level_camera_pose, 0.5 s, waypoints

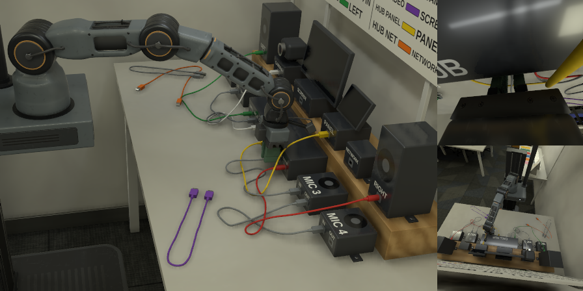R 176 851 1373, -5 100 -1, 25 0 -97, 14. Base. Camera 889, 2 51 86, 100 -4 0
R544713593495600499525500403014 B500500500

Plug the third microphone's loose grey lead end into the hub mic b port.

R547714594505600501525500403000
